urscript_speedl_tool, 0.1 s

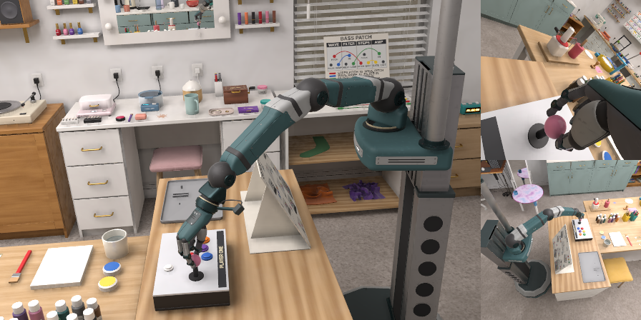R -160 782 1113, 0 100 0, -81 0 -59, 5, tips -2 33 124, 33 62 125, 7 44 69. Base. Camera 899, -2 41 91, 100 5 0

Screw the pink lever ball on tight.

speedl(in_tool([0.000, 0.000, 0.000, 0.00, 0.00, 0.00]), a=5)
rq_move(255)
set_thumb([0.009, -0.014, 0.001])
set_index([0.000, 0.000, 0.000])
set_middle([0.000, 0.000, 0.000])
set_base([0.000, 0.000, 0.00])
